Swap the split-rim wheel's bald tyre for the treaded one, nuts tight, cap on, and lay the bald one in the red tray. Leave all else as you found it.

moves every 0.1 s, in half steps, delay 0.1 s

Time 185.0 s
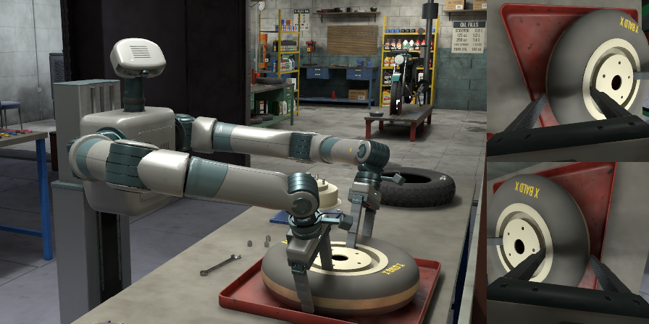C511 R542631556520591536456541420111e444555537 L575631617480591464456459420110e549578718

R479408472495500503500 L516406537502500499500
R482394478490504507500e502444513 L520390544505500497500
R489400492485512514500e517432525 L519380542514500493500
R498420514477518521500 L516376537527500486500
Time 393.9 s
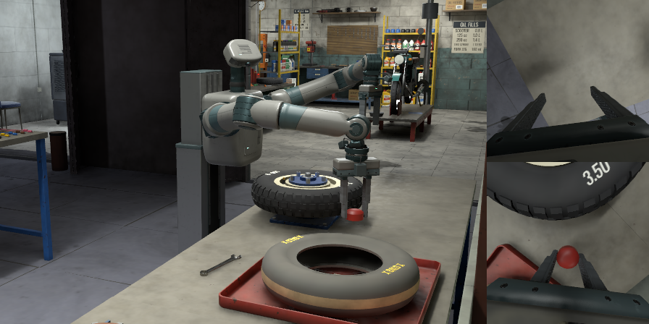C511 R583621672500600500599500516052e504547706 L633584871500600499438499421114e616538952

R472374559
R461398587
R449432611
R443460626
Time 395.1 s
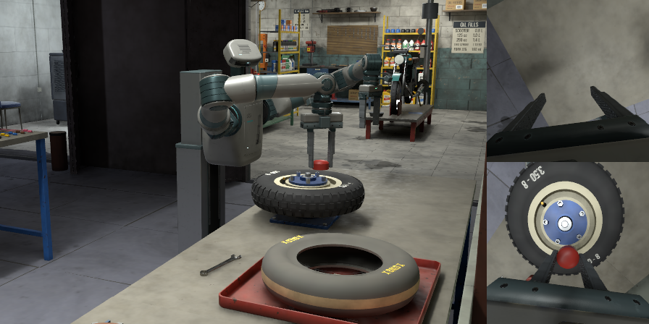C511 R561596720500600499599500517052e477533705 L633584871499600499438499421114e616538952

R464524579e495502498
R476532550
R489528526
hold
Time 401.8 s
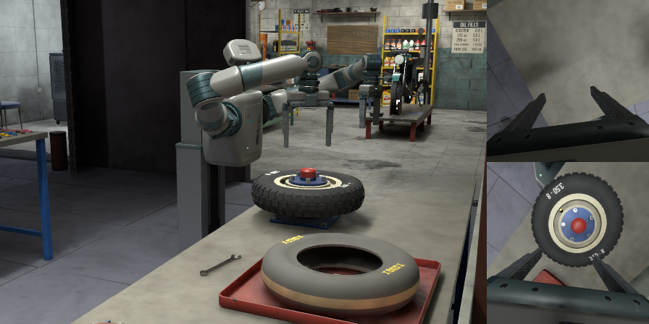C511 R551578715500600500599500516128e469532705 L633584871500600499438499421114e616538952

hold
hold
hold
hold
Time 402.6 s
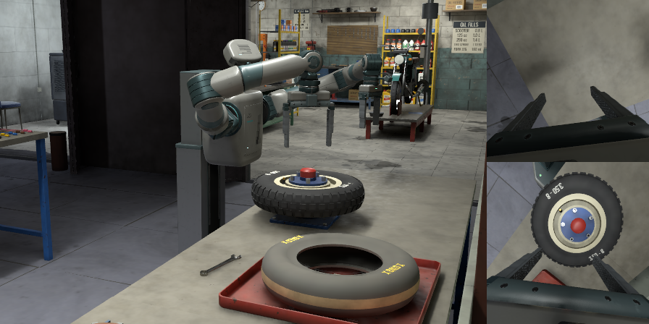C511 R551578715500600500599500516128e469532705 L633584871500600499438499421114e616538952

done
